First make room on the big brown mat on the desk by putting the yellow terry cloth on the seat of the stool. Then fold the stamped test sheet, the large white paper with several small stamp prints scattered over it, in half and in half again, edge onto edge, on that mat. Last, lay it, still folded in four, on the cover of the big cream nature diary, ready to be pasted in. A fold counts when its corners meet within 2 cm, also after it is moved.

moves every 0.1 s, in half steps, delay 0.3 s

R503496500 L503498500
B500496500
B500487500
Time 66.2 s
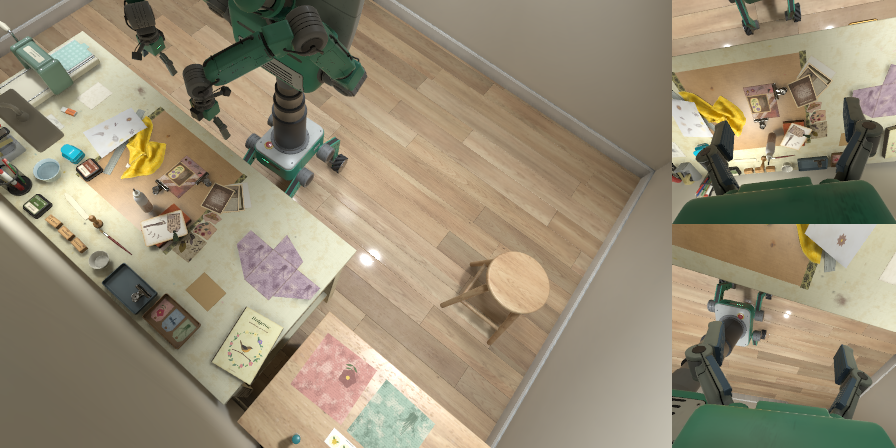C567 R370817531500600500418500558116e347753612 L425806461500600500582500442116e502726488

B500474500
B500461501
B500450501
B500443500
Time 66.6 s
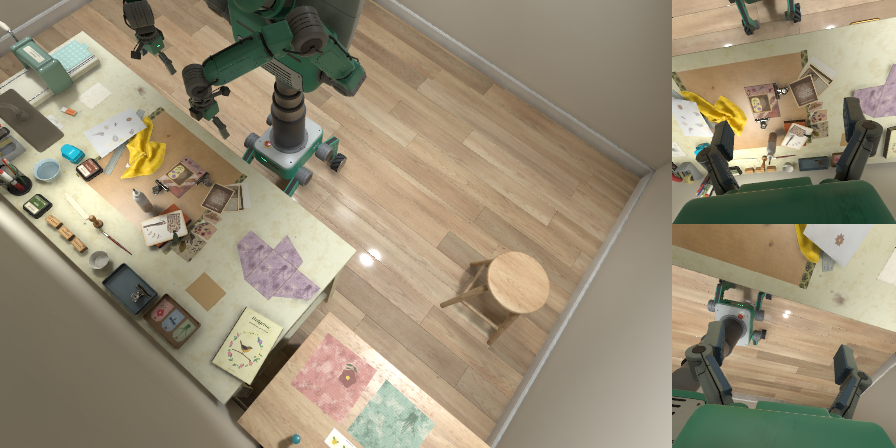C567 R369817532500600500418499558116e346753613 L424807461500600501582501442116e500726490

L494496508 B500439500
B500438501
B500440501
B500445500
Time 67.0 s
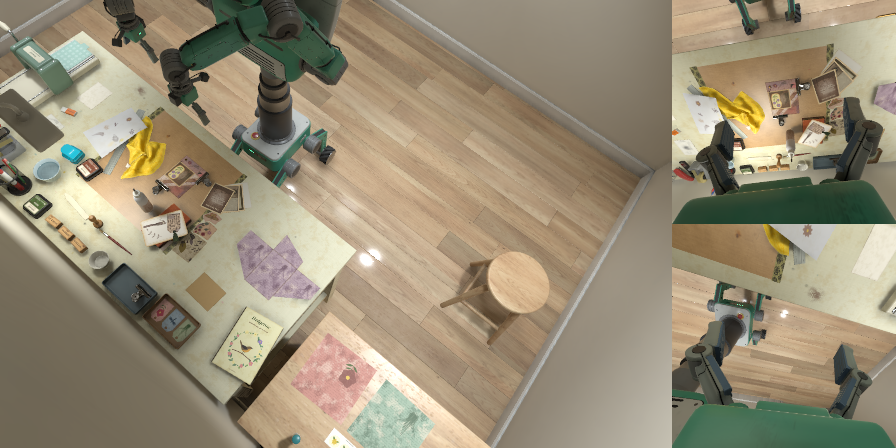C567 R349817546500600500418500557116e328754626 L404807476500600500582500443116e482726502

B501451500
B501460500
B500471500
B500484500
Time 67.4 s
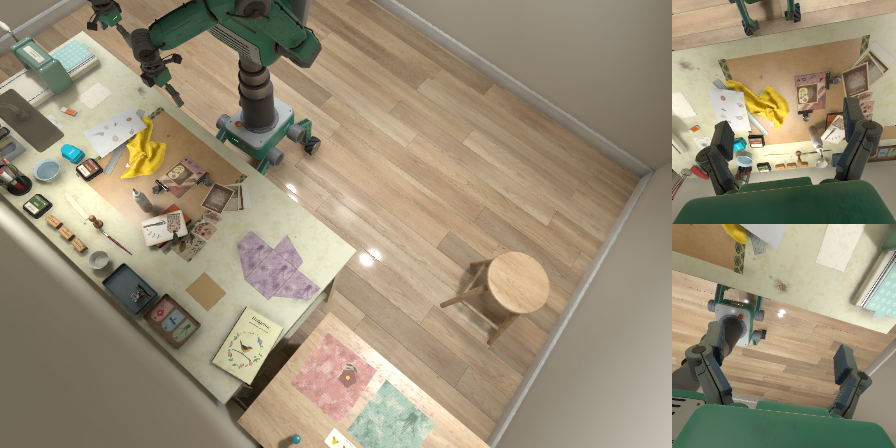C567 R327818561501600500418501557116e307753640 L382806491501600500582499443116e462726517

hold
hold
hold
hold
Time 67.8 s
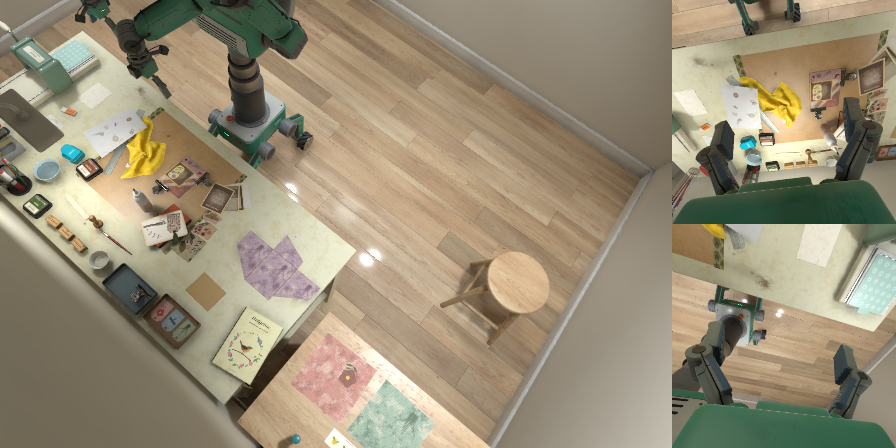C567 R318818567501600500418501557116e296752646 L373806497501600500582499443116e452725524

R495500507
hold
hold
hold
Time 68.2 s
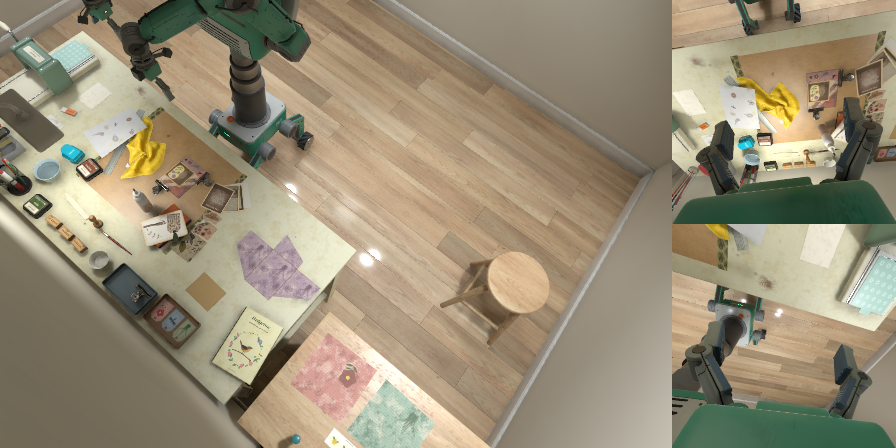C567 R320817566500600500418500557116e297752646 L376807495500600500582500443116e452725523

hold
hold
R503500500 L504500499 B500500500
R503510500e497516500 L503510500e493516498
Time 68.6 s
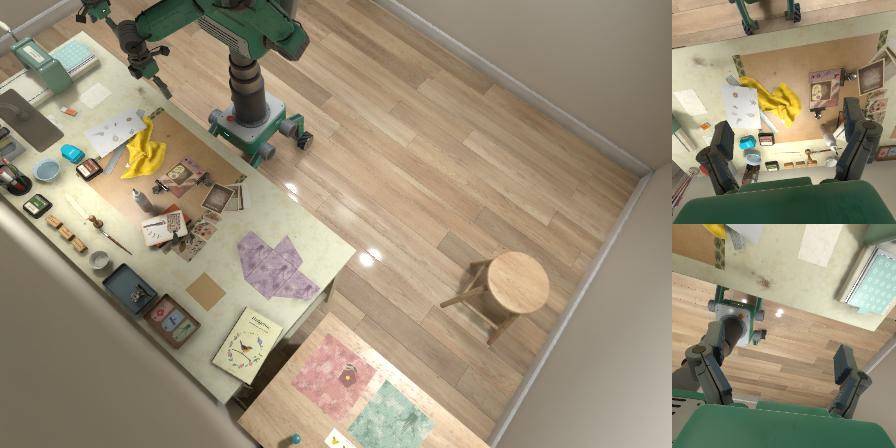C567 R318818567500600500418500557116e295753647 L374806496500600500582500443116e450726524

R501524501e497532500 L501526501e493532498
R501538501e499542499 L503538503e493544498
R503548500e499546499 L503548500e493548498
R504548502e497546497 L503548500e492548497
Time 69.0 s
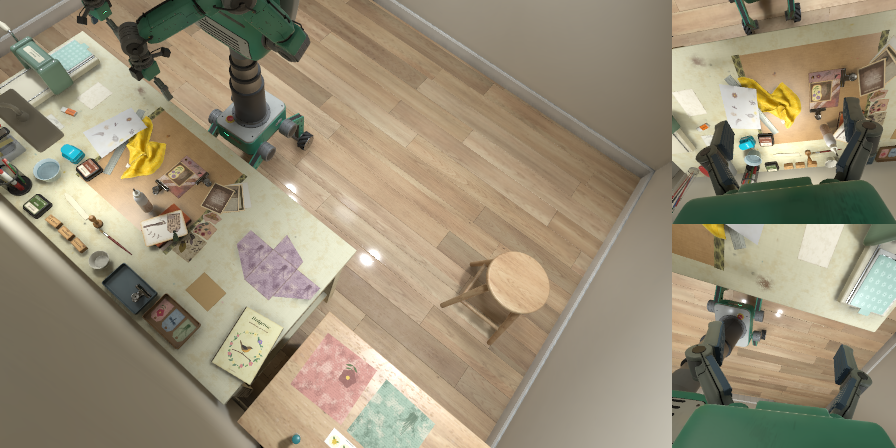C567 R319820567500600500418500557116e295754647 L374809496500600500582500443116e450727524

R503540500e499544499 L503542500e494544497
R503534500e499542499 L504534502e496542498
R503536500e499542499 L504536502e496544498
R503536500e499542499 L503536500e494544497
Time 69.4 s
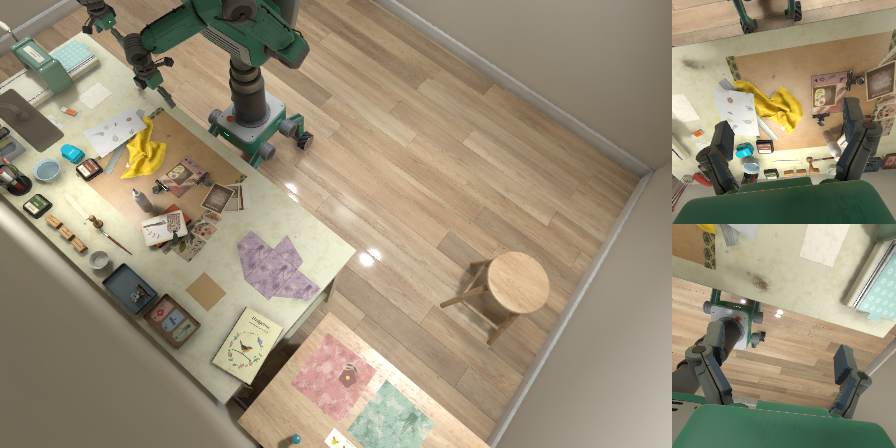C567 R319831567500600500418500557116e295763647 L374820496500600500582500443116e450736524

R503536500e499542499 L503538500e494544497
R503536500e500542500 L503536500e496544498
R504530502e501542501 L504530502e497544500
R503516500e501532501 L503516500e497534500
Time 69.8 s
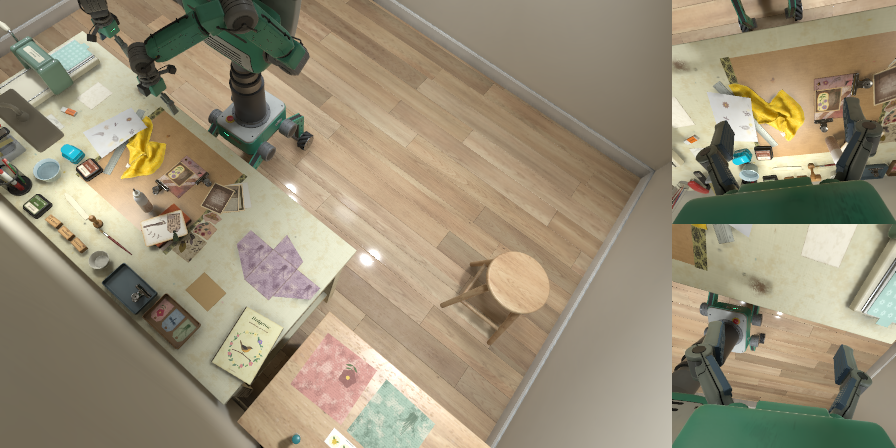C567 R319839567500600500418500557116e295772647 L374828496500600500582500443116e450745524

R503502500
hold
hold
hold
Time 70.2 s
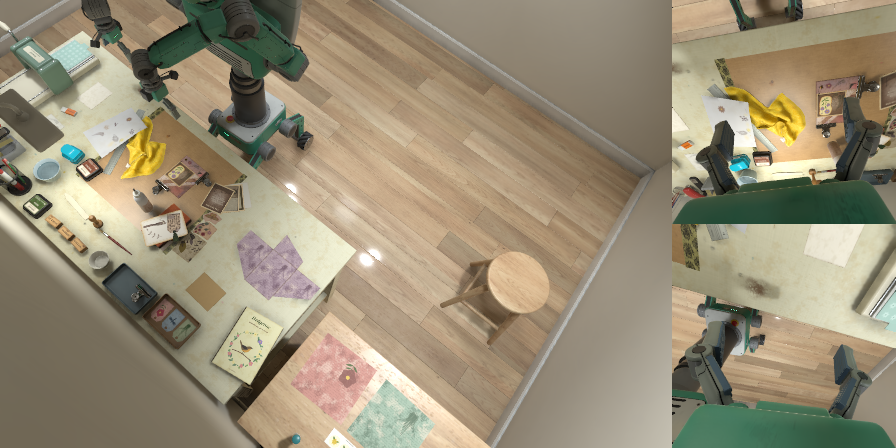C567 R319845567500600500418500557116e296780647 L374834496500600500582500443116e450753524

hold
L491512490500500500497
L477526475500500500491
L463540463
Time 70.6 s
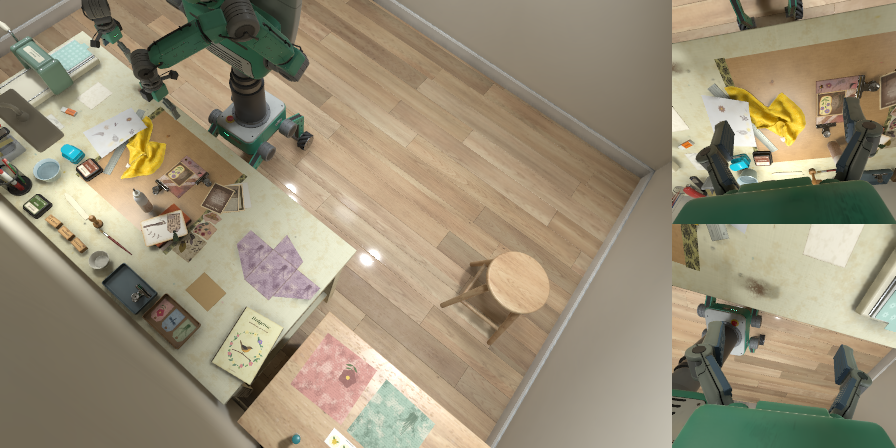C567 R319845567500600500418500557116e296780647 L374834496500600500582500443116e450753524

L457546456500500500487
L455550454
L455550454499500501495
L454550456
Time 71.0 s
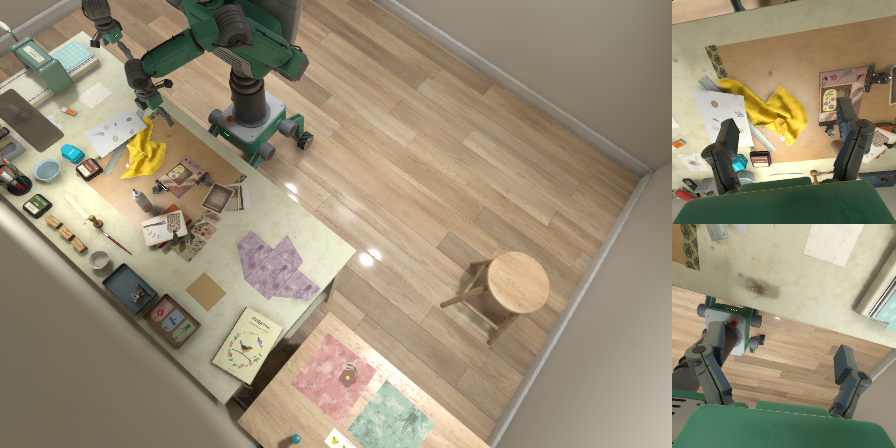C567 R319845567500600500418500557116e296780647 L367841490501600500582500443104e444758520

L455548454499500501496
L462542462
L473532471
L486514485
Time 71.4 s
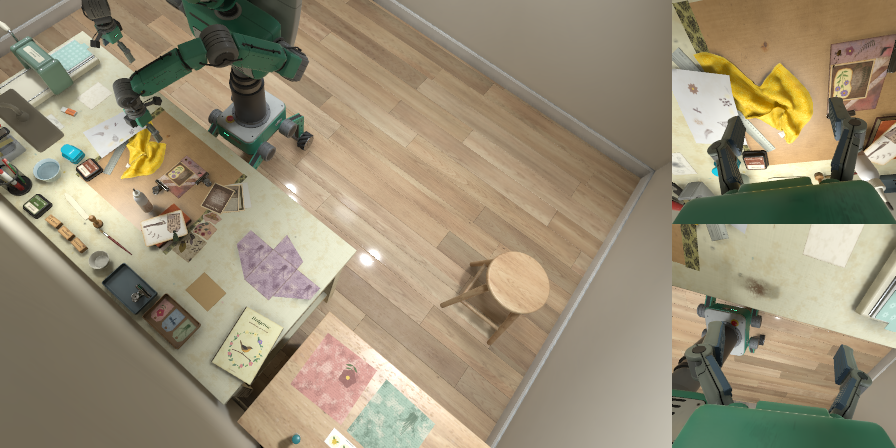C567 R319845567500600500418500557116e296780647 L357852480501600500582499443093e433771513

L497502497
L503496500
hold
hold
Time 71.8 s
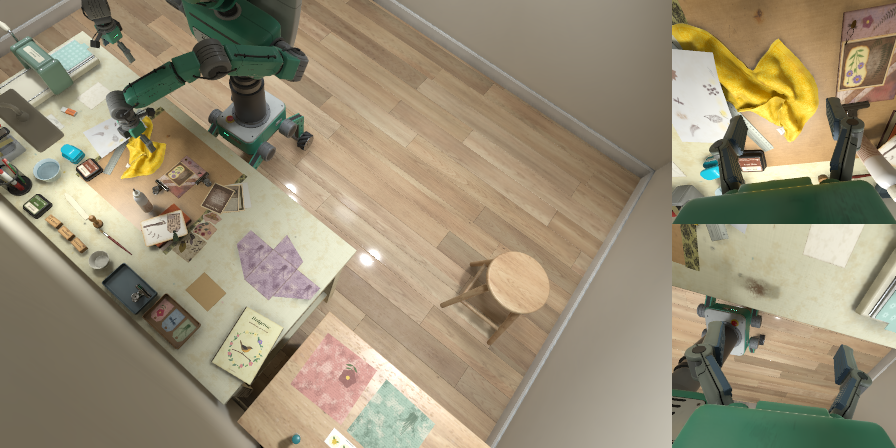C567 R319845567500600500418500557116e296780647 L351858474501600500582499443092e426782509

hold
L504494502
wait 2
L504496502
hold
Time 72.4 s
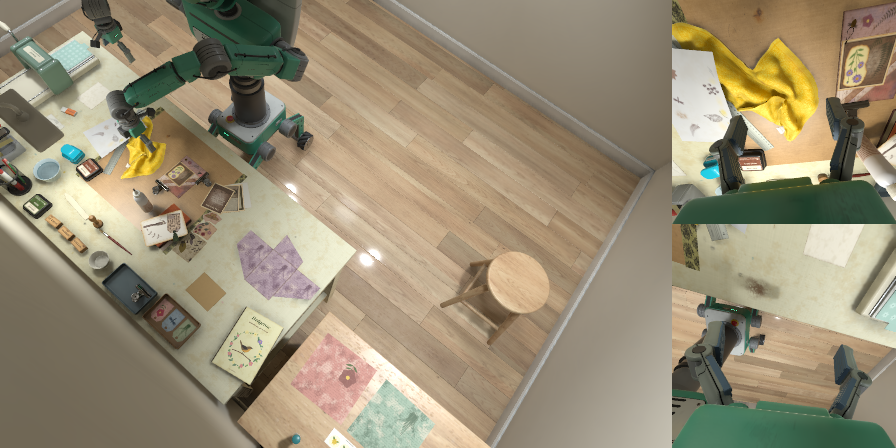C567 R319845567500600500418500557116e296780647 L351858474501600500582499443092e426781509

hold
L503520503
L501544504
L501560504
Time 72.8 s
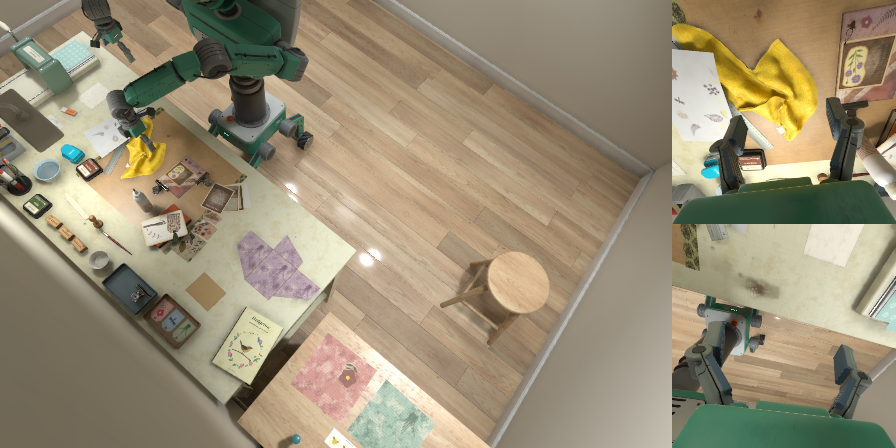C567 R319845567500600500418500557116e296780647 L352858475501600500582499443092e426781509

L501564504
L503560503
L503552503
L501540501
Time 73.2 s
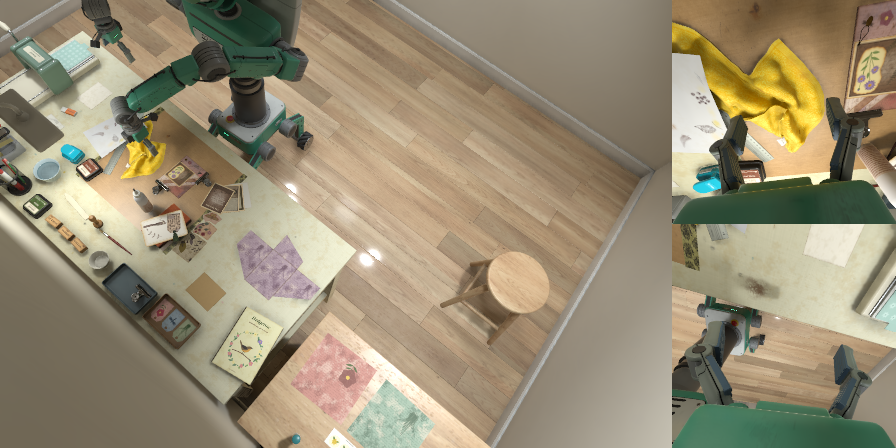C567 R319845567500600500418500557116e296780647 L351868475501600500582499443092e425784509

L503528500
L503512500
hold
L503498500
